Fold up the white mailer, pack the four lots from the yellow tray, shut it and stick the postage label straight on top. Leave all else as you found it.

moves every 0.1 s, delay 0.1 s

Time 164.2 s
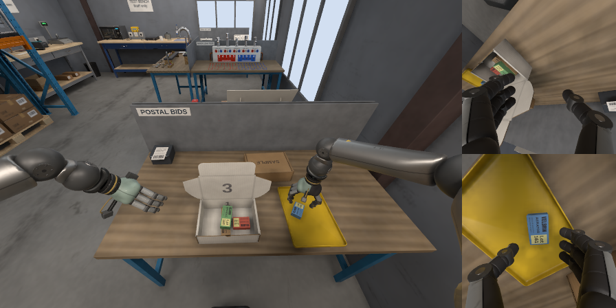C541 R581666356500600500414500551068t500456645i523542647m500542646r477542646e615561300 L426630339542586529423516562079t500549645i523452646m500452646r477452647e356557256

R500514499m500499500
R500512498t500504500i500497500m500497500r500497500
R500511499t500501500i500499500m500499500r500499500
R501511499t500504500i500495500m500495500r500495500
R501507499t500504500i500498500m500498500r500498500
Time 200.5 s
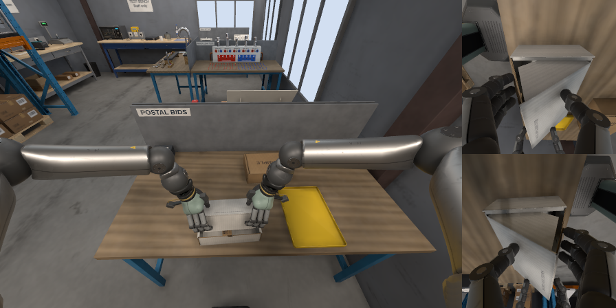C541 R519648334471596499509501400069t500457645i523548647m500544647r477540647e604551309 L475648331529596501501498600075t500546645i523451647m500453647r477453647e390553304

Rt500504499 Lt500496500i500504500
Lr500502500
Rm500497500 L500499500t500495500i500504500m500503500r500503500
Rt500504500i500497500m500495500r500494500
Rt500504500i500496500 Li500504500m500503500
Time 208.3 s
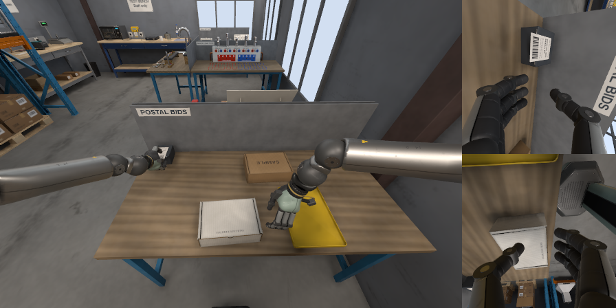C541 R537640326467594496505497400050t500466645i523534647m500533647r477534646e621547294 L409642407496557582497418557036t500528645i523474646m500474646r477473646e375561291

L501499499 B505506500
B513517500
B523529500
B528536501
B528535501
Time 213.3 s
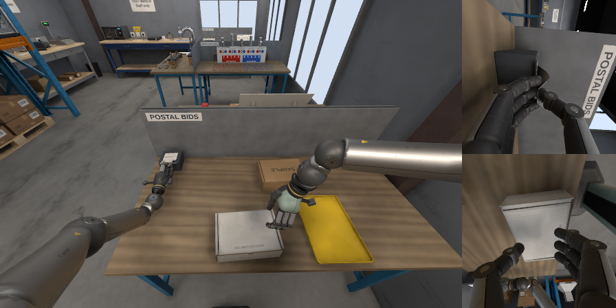C541 R537640326467594496505497400050t500466645i523534647m500533647r477534646e621547294 L409664414496500600500400500000t500505644i523495645m500491647r477497645e406607292

hold
R497499510502500498500 L500493499
R495499521504501497500 L500487499
R493499526505501496500 L500480499m500506498
R494499525505501496500 L500476498m500508497
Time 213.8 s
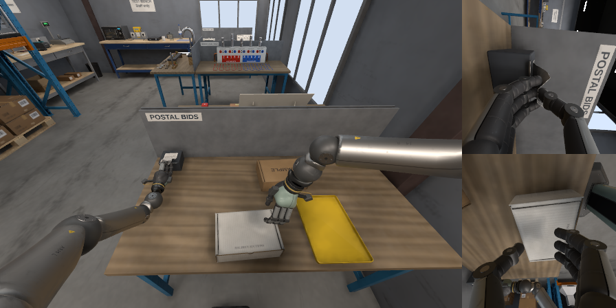C541 R536640331469595498504500400050t500466645i523534647m500533647r477534646e618547297 L409661414496500600500400500000t500505644i523495645m500491647r477497645e403605293

R495499525505501496500 L500473498
R495499525505501496500 L503474496498500500500i500501500
R495499525505501496500 L515477491495500500500e479472503
R494499525505501496500 L527481486494500500500
R495499525505501496500 L537485480493501500500
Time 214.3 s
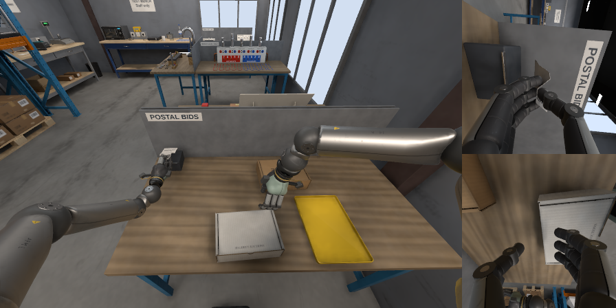C541 R534640346477597508503509400050t500466645i523534647m500533647r477534646e610545304 L414648412496505600500400505000t500505644i523496645m500491647r477497645e390592293

R495499525506501496500e481495512 L545486477493501500500
R495499525506502496500 L550487474494501500500
R495499525505502496500 L552490473494500500500
R495499525505501497500 L553492473494500500500e511498510
R495499525505501497500 L553495473494501500500e515499513
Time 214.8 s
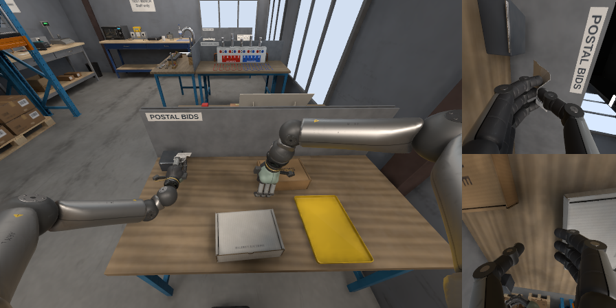C541 R531640361485597517501517402050t500466645i523534647m500533647r477534646e600543310 L439642399497517598500402517000t500505644i523496645m500491647r477497645e387585294

R495499525505501496500 L553496473494501500500
R494499525505501496500 L555497472494501500500
R495499524505501496500 L552498473494500499500
R495499524505501496500 L554499472493500499500
R495499525505501496500 L554498472493500500500
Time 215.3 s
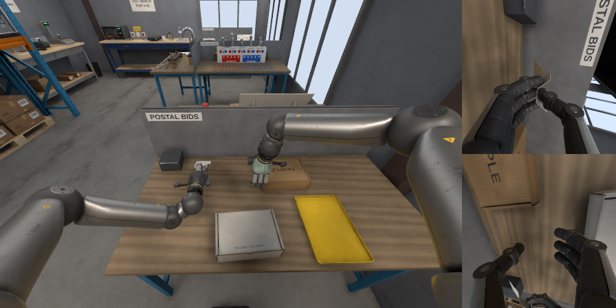C541 R528640374491597525501525403050t500466645i523534647m500533647r477534646e590543315 L464641386498528596500404528000t500505644i523496645m500491647r477497645e397586301

R495499525505501496500 L553498472494500500500
R494499524505501496500 L552499473494501500500
R495499520505501497500 L545500476494501500500
R496499512 L529500483496500500500
R498499505502500499500 L514499491
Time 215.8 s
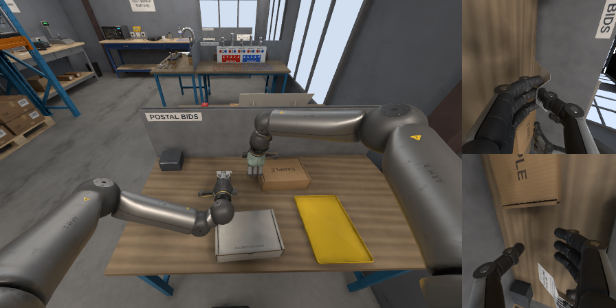C541 R525640388499594533501533406050t500466645i523534647m500533647r477534646e578544319 L493642371499540592500408540000t500505644i523496645m500491647r477497645e415588308

L504498496
hold
R500499499
hold
hold
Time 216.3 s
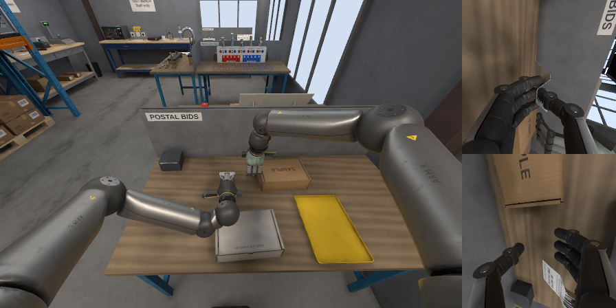C541 R525640389499594534502534406050t500466645i523534647m500533647r477534646e577544319 L495642370498540591500409540000t500505644i523496645m500491647r477497645e419588310

Lm500509496r500501500
L499500498
hold
hold
hold
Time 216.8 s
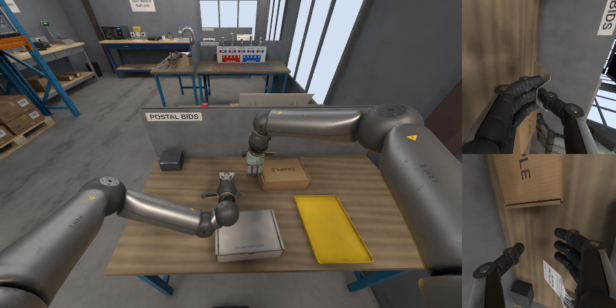C541 R525640389499594534502534406050t500466645i523534647m500533647r477534646e577544319 L495642370498540591500409540000t500505644i523496645m500492647r477497645e418588310

B498499501
B490495502
B478490503
B465484504
B456479506
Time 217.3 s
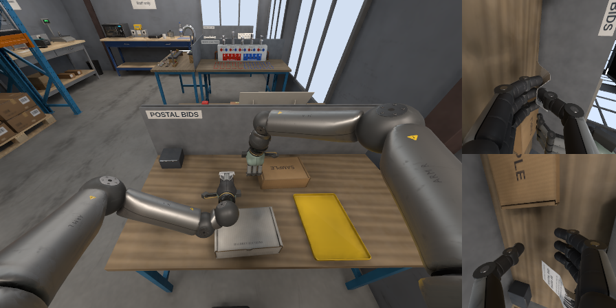C541 R526641388500594534502534406050t500466645i523534647m500533647r477534646e578544318 L495642368498541591499409541000t500505644i523496645m500492647r477497645e419587309

B449475507
B445473507
B443472507
B444473508
B446474508
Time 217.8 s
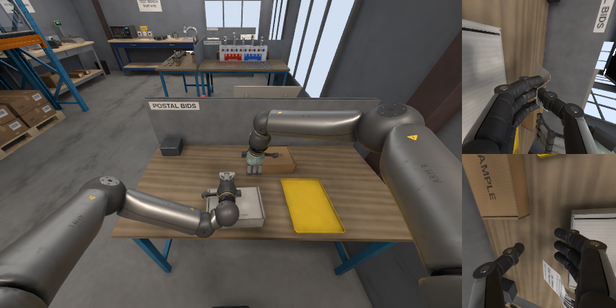C541 R525640389499594534502534406050t500466645i523534647m500533647r477534646e576544322 L495642370498540591500409540000t500505644i523496645m500492647r477497645e417588313

B452477507
B461481505
B470486504
B481491502
hold
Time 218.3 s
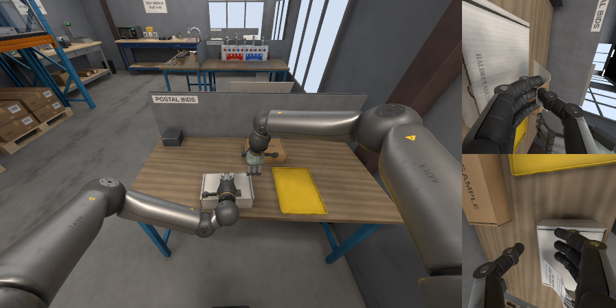C541 R525640390499594534502534406050t500466645i523534647m500533647r477534646e575545322 L495642371498540592500408540000t500505644i523496645m500492647r477497645e417589312

hold
L499500500
hold
hold
hold
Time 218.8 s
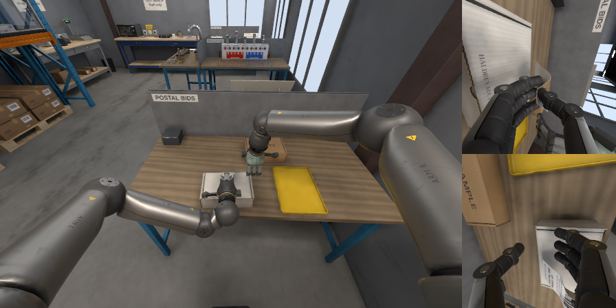C541 R525640389499594534502534406050t500466645i523534647m500533647r477534646e577544318 L495642369498541591500409541000t500505644i523496645m500492647r477497645e419588309

hold
hold
hold
hold
R484500503 L497512499t500496499m500510496
